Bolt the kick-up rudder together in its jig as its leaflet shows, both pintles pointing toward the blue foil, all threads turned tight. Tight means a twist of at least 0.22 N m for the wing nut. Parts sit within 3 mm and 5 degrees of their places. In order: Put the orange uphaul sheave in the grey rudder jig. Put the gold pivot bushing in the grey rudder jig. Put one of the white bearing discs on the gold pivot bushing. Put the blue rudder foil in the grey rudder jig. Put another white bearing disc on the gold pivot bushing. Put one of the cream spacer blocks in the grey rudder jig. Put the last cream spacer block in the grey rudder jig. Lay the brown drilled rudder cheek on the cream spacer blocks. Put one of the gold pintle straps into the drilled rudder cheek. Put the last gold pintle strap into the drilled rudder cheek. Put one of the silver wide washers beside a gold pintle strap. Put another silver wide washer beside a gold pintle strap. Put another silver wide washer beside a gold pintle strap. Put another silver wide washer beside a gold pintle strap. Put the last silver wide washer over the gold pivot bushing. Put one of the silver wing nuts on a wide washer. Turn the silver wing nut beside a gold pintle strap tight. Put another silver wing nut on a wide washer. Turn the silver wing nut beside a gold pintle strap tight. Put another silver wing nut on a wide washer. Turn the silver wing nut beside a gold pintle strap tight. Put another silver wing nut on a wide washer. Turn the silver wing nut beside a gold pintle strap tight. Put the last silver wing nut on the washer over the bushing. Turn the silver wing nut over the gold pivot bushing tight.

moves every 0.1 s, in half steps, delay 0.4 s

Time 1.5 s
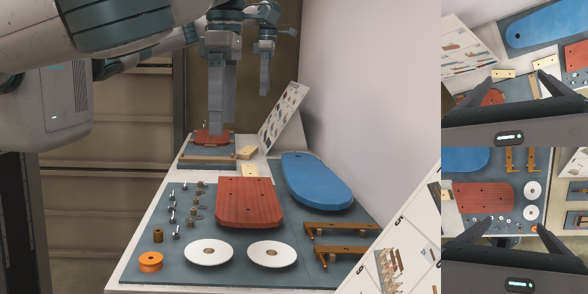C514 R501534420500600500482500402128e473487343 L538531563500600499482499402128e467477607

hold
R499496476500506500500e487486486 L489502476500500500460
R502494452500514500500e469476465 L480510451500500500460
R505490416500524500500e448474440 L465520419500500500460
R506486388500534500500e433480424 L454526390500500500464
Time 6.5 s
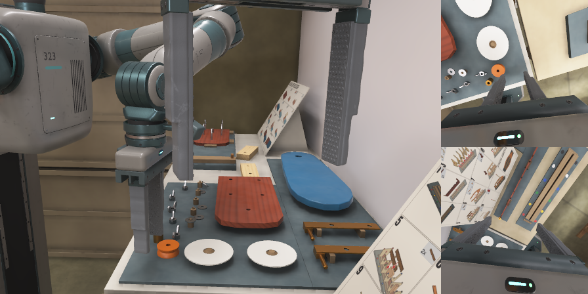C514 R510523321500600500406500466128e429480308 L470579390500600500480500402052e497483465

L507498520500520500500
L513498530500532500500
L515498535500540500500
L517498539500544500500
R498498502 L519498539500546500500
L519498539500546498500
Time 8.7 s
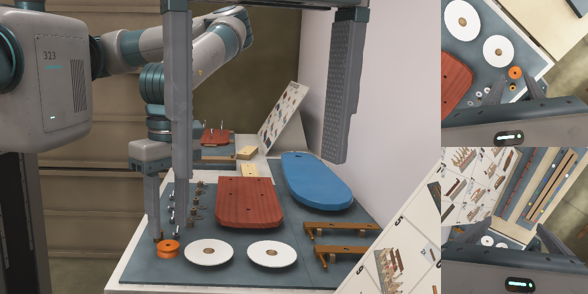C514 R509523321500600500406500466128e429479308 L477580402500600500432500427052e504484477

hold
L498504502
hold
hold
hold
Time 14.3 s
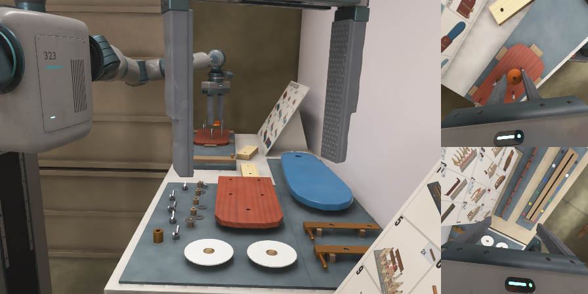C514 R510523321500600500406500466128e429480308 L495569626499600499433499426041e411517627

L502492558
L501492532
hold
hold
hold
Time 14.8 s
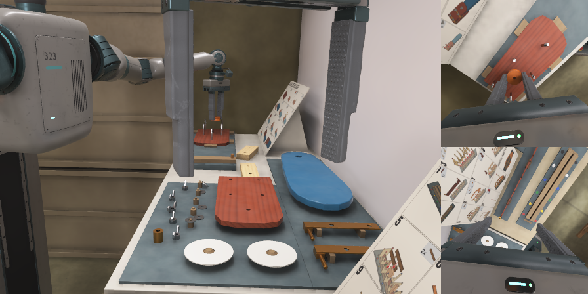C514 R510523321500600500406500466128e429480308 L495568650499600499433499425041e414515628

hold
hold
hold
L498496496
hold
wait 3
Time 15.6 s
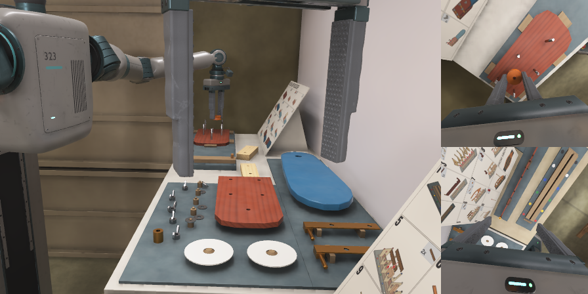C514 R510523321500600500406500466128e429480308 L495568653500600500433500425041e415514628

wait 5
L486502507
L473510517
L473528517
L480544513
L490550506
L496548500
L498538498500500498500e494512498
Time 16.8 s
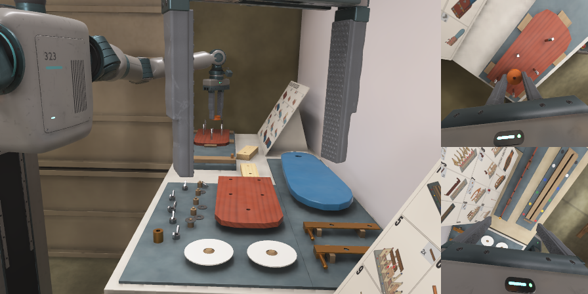C514 R510523321500600500406500466128e429480308 L494568653499600500433500426041e414515628

L498530498
hold
hold
L498502500
hold
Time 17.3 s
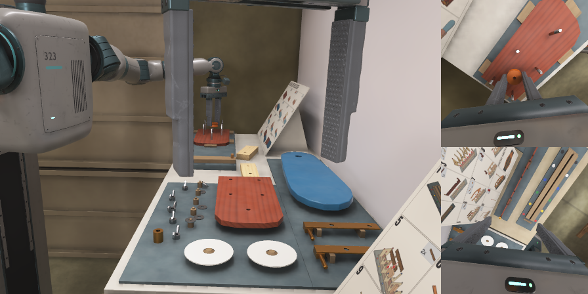C514 R510523321500600500406500466128e429480308 L492577655499600500433500425041e412516628

hold
hold
L498506498
L498514498
L498522498
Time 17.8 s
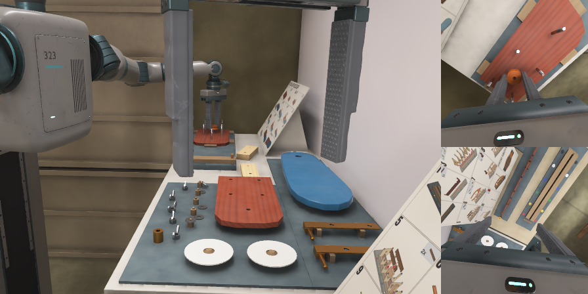C514 R510523321500600500406500466128e429480308 L492580655500600500433500425041e411518627

L498520498
L498514500
hold
hold
hold
hold
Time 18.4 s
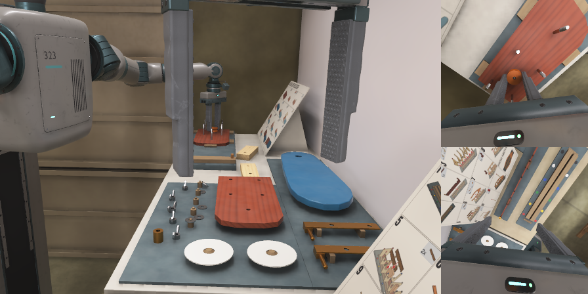C514 R510523321500600500406500466128e429480308 L492582655500600500433500425041e411518627

L498498498500500500512
hold
hold
hold
L498484498
L498462498
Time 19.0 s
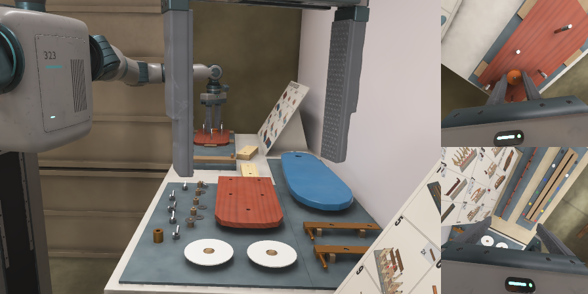C514 R510523321500600500406500466128e429480308 L492584655500600500433500425051e411518627

L498430496
L498398492e510492500
L501392464500498500500
L505414422500494500500
L508446382500492500477
L509476356500490502500
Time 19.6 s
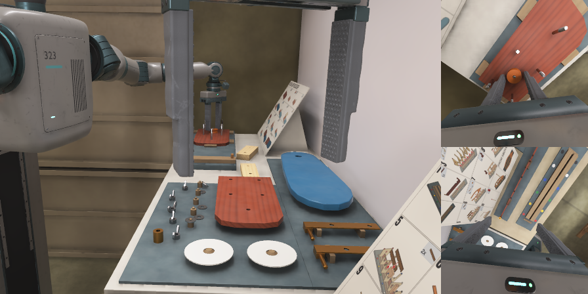C514 R510523321500600500406500466128e429480308 L492581655500600500433500425053e411517627

L510494346500490502500
L510504340498490502500
L512508338498490500500
L512508338498490500500
L512510338498490500500
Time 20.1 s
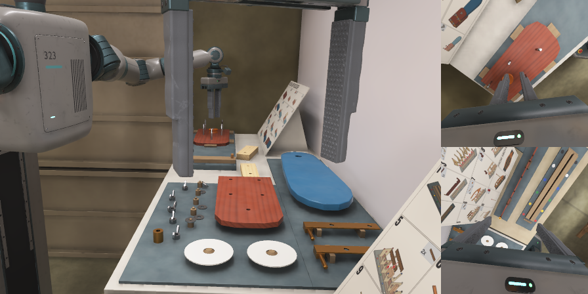C514 R510523321500600500406500466128e429480308 L494565641501600501436501423030e411517628

L510510336496490500500
L510510336496490500500
L508510336496490500500
L506510338496490500500
L504510336496490500500
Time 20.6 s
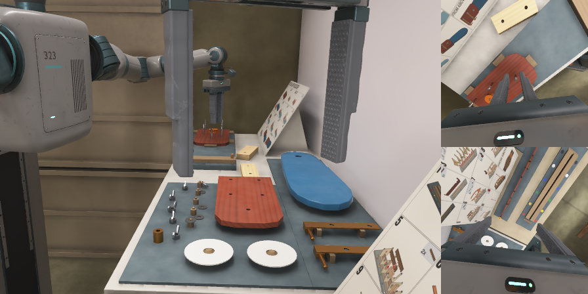C514 R510523321500600500406500466128e429480308 L496566611500600502441502419030e414513628

L500510336496490500500
L496510336498490500500
L492510338498490500500e621444460
L488510337498490502500e630438453
L486508337496490500500e634436441
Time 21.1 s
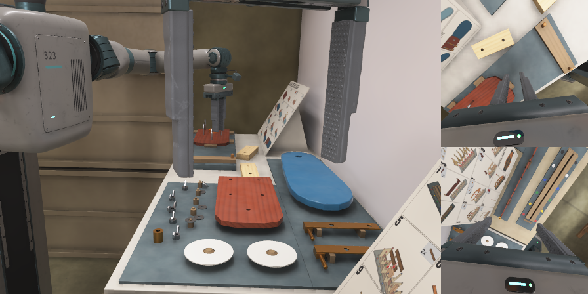C514 R510523321500600500406500466128e429480308 L498568584501600501446501416030e427506627

L482508339498490500500e643436425
L480508339498490500500e645438413
L478510339498490502500
L476510339496490502500
L474510339496490502500
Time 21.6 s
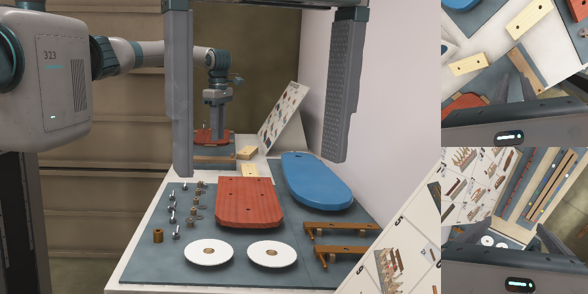C514 R510523321500600500406500466128e429480308 L498570550501600501452501412030e450495620

L470510339496490500500e637466359
L470510339498490500500e634470343
L468510339498490500500e624478332
L466510339498490502500e612486326
L466510341496490500500e594490323
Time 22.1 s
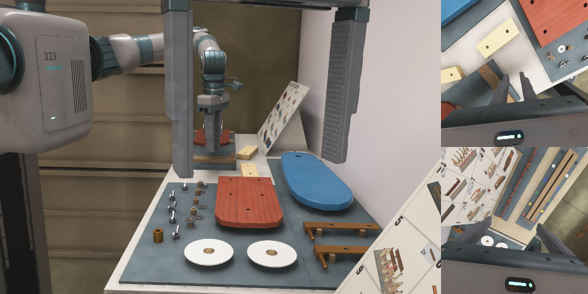C514 R510523321500600500406500466128e429480308 L494572520500600501458501409030e477485601

L464510341496490500500
L464510343498490500500
L462510343498490502500
L462510345498490502500
L462510345498490500500e530510323
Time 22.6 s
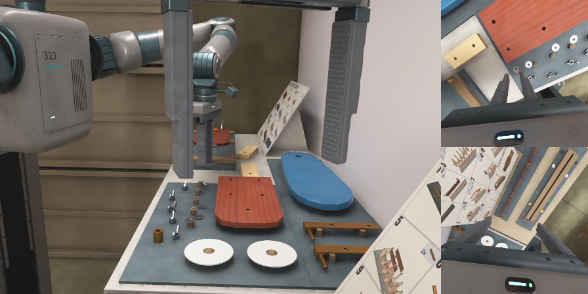C514 R510523321500600500406500466128e429480308 L489574490500600501464501407030e501480569

L459510346498492500500e518510327
L459508346496492500500e506510330
L457508346496490500500
L457508348498490500500
L457508352498490500500
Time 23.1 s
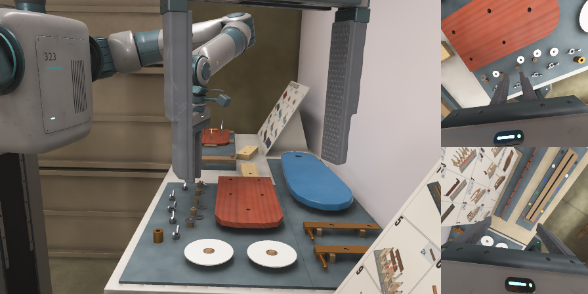C514 R509523321500600500406500466128e429480308 L483576460500600501471501404030e512481534

L459508362498492500500
L464506381498492498500
L469504403
L478502431
L487500462498498500500
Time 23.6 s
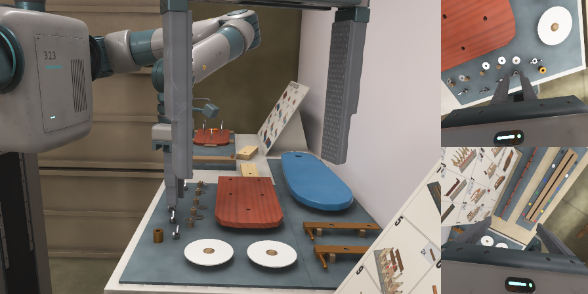C514 R509523321500600500406500466128e429480308 L475578431500600501477501403030e511483502

hold
hold
hold
hold
hold
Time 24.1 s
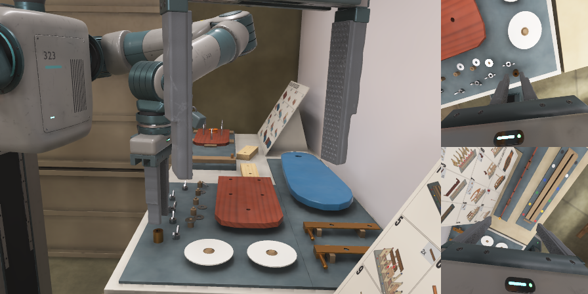C514 R509523321500600500406500466128e429479308 L470579413500600501480501402030e507486484

hold
hold
L500500504
L498500506e500496502
hold
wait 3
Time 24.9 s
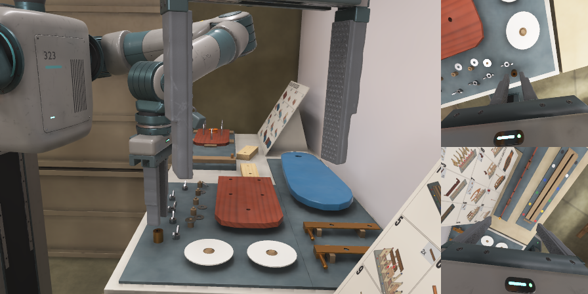C514 R509523321500600500406500466128e429479308 L470579412500600500481500402030e507486484

L498510502
L498524502
L498538502
L498544502
L498542502
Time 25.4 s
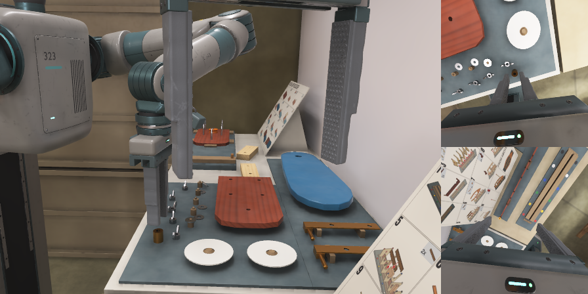C514 R509523321500600500406500466128e429480308 L470579412500600500481500402030e507485484

L498536502
L498522502
hold
hold
hold
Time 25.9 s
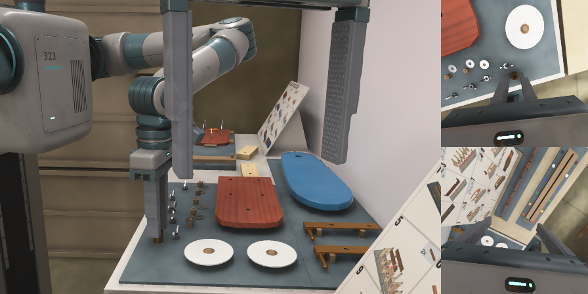C514 R509523321500600500406500466128e429480308 L470586412500600501481501402030e507490483

hold
L498500502498500500470
hold
hold
L500498502500500500500
L500496502
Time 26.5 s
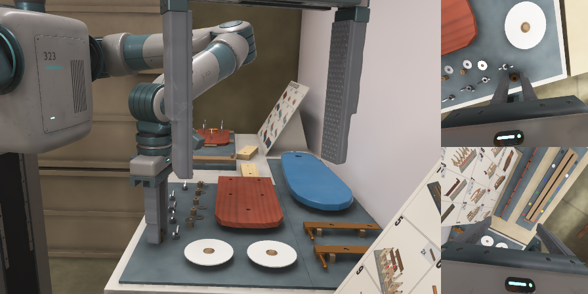C514 R509523321500600500406500466128e429480308 L470588412500600500481500402030e507492482

L500478502
L500454506
L505428524
L510416548
L521426585e519444589
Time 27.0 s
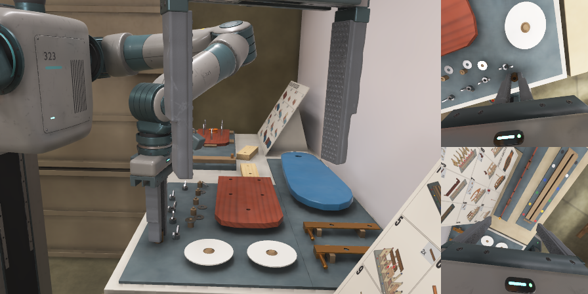C514 R509523321500600500406500466128e429480308 L470588412500600500481500402019e507492483

L530448615e524456617
L537470635e525468637
L541484646
L541488650
L539490649
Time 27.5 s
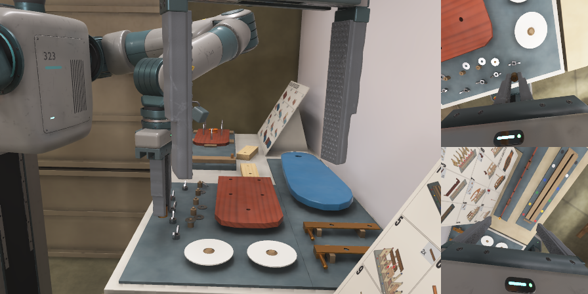C514 R509523321500600500406500466128e429480308 L471577418500600500481500402019e508484490

L539492651
L541492652e486494664
L539494651e476494665
L537492651
L533492651
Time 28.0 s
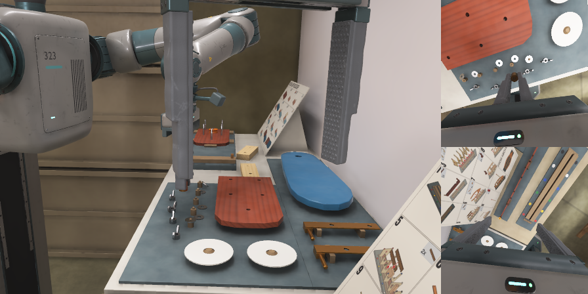C514 R510523321500600500406500466128e429480308 L480573447500600499481499402019e512479518

L531492651
L529492653
L525494653
L522492655e406512663
L518492655
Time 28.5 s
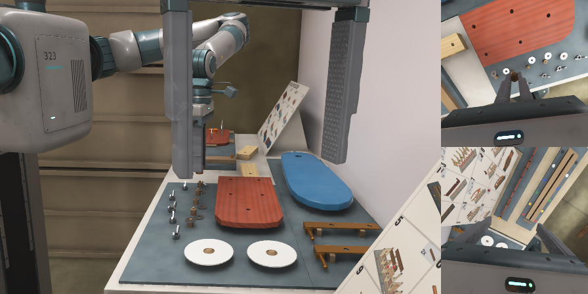C514 R509523321500600500406500466128e429480308 L487572475500600499481499402019e508479551

L518492655
L514494655
L514494655
L512494655
L510492654
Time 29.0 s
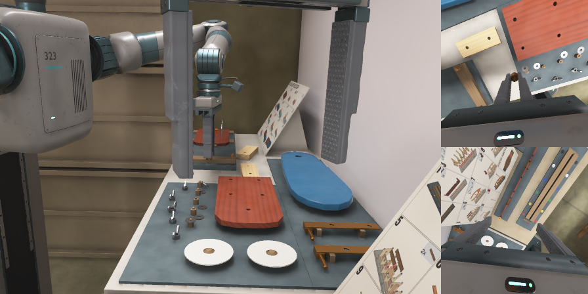C514 R509523321500600500406500466128e429480308 L492571501500600499480499402019e492481584

L510492654
L508492654
L506492654
L506492656
L504492656
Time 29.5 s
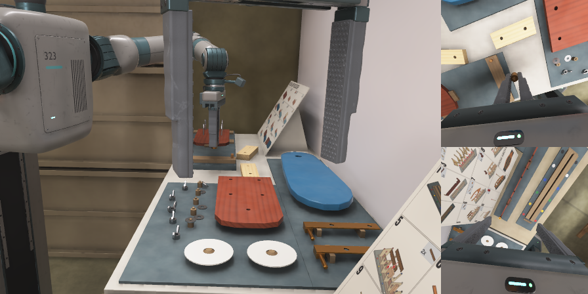C514 R509523321500600500406500466128e429480308 L495570533500600499480499402019e466489610

L504492656
L502492656
Re504498502 L502492656e413546517
L502492656e426544511
L502490654e436542508
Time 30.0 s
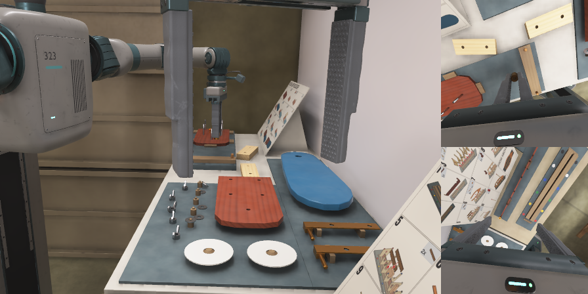C514 R509523321500600500406500466128e429480308 L497568562500600499480499402019e440500624

L501492652
L499492646
L499492636
L498492612504502500500
L499492586
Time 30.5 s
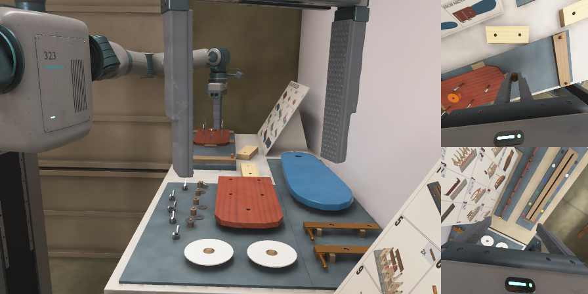C514 R509523321500600500406500466128e429479308 L498567592500600499480499402019e422509627

L500492554
L501494528502500500500
hold
hold
hold
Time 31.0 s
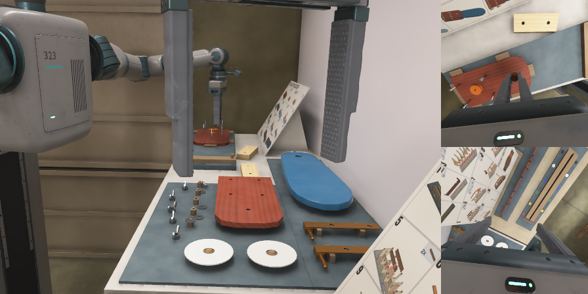C514 R509523321500600500406500466128e429479308 L497567613500600499480499402019e414513628

hold
hold
hold
L498496496
hold
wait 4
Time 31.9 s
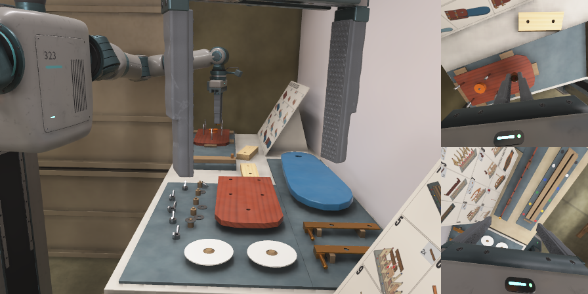C514 R510523321500600500406500466128e429479308 L498566617500600500480500402019e414512628

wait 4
L482498501e488514500
L466500505e474524499
L458504506
L460510509
L472516505
L484520503
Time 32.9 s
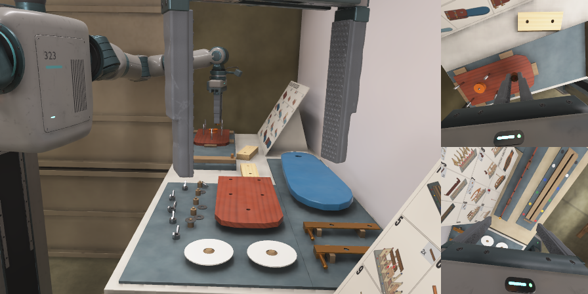C514 R510523321500600500406500466128e429479308 L497566616500600500480500402019e414513628

L492522500
L496520500
hold
hold
hold
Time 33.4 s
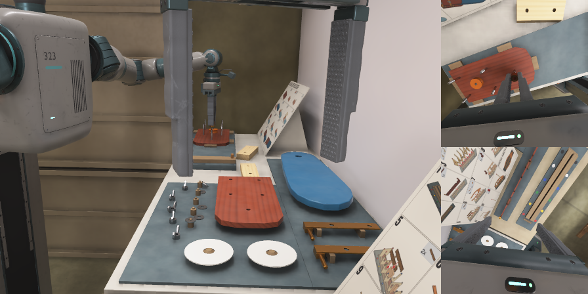C514 R509523321500600500406500466128e429480308 L491569618500600500480500402019e408517628

hold
L498514498
L498528498
L498542500
L498546500
L498546500e500510498
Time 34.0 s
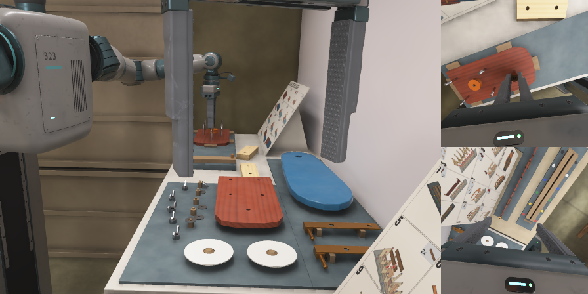C514 R510523321500600500406500466128e429480308 L491571618500600500480500402019e407517628

L498540500e500510498
L498528498e502508498
hold
hold
L498500500
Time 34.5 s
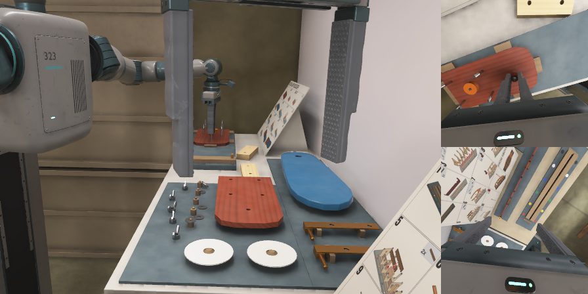C514 R510523321500600500406500466128e429480308 L491579618500600500480500402019e407517628

hold
hold
hold
hold
hold
hold
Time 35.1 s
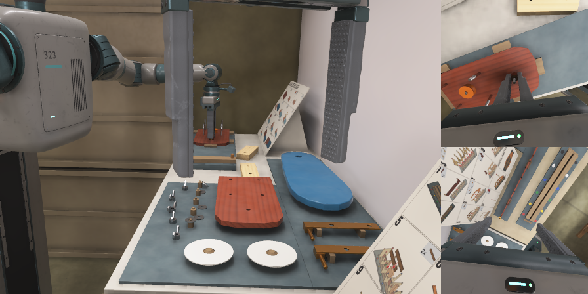C514 R510523321500600500406500466128e429479308 L491583617500600500480500402019e406518627

L498500500500500500512
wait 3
L498486500
L498464500
L498432494
L499404484
L500402454500504500540e520488503
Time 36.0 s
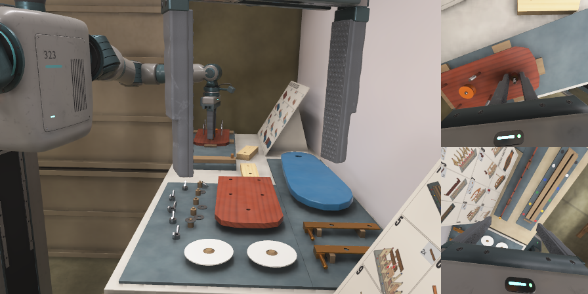C514 R510523321500600500406500466128e429479308 L491583618500600500480500402031e406518627

L499424414500506500540e534488501
L500456378500510500540
L501482356500512500534
L500498346500512500500
L500506342500512500500
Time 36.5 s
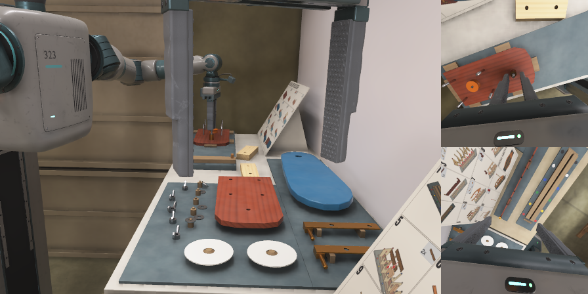C514 R509523321500600500406500466128e429479308 L491571616500600500480500402035e408517628

L500508340498512500500
L500510340498514502500
L500510340496514502500
L500510340498512502500
L500510338496512500500e631436461
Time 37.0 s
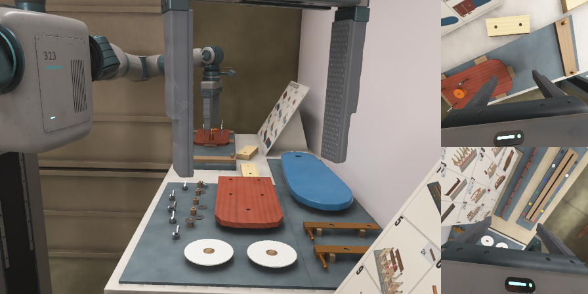C514 R510523321500600500406500466128e429479308 L492566591501600501473501404100e416512628

L498510338498512500500e648430447
L500510340498512500500e652430437
L498510342498512500500e657428422
L500510340496512500500
L500510340496514500500
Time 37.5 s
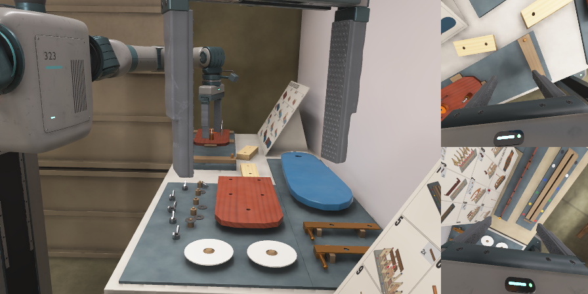C514 R510523321500600500406500466128e429479308 L493568561500600501465501406100e437501624

L500510338496514502500
L500510338498514502500e653456359
L500510338498512502500e644464347
L500510338498512500500e632470339
L500510338496512500500e616482334
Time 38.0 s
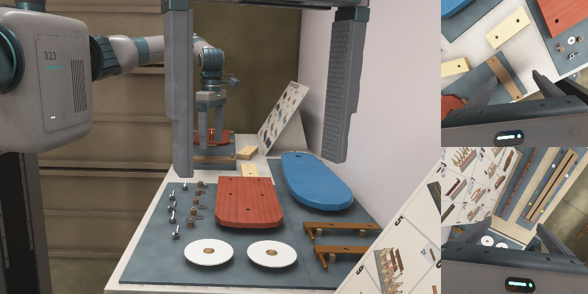C514 R510523321500600500406500466128e429479308 L493570531501600501458501409100e467488610

L500510340496512500500e602490334
L500510340496512500500e588494333
L500510340498512500500e578500331
L500510342498514500500e564502330
L500510342498514500500e552506334
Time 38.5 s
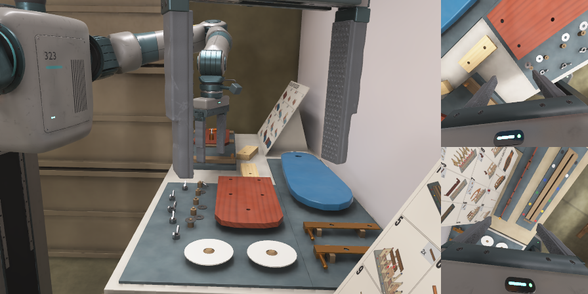C514 R510523321500600500406500466128e429479308 L494572504500600501451501413100e494481581

L500510342498514500500
L500508342498512500500
L500508342498512500500
L502508344498512498500
L502508344496512498500e503520350
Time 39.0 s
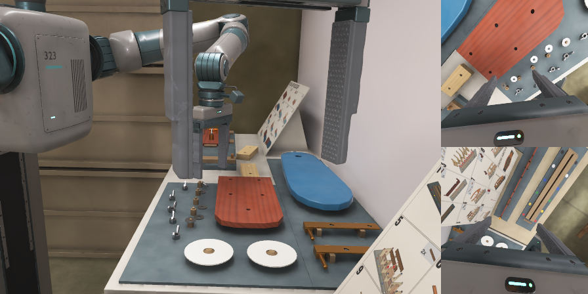C514 R510523321500600500406500466128e429479308 L494574470500600501443501418100e509480549

L502510344496512498500e495520352
L502508344496512500500e487522353
L502508344498512500500
L501508350498512500500
L501508358498512498500
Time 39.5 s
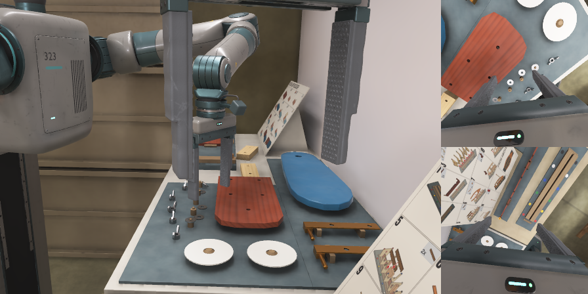C514 R509523321500600500406500466128e429479308 L495576440500600501437501423100e513483518

L500506376498510498500
L502504400498508498500
L502502432498506498500
L501502462
L501500484
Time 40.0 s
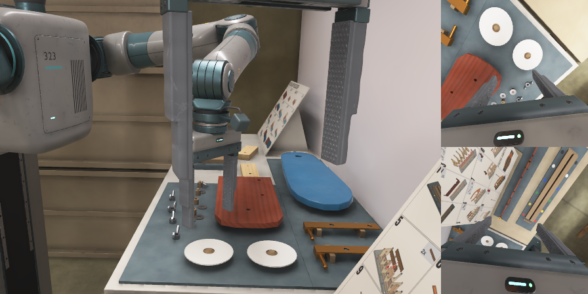C514 R509523321500600500406500466128e429479308 L495578411499600501431500428100e509487491

hold
hold
hold
hold
hold
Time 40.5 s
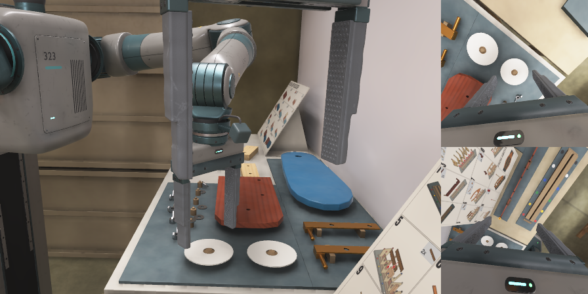C514 R509523321500600500406500466128e429479308 L496579397500600500428500431100e505491479

hold
L500498504
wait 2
L500516504e498506494
L500532504
L500546504
L498546502
L498532502
hold
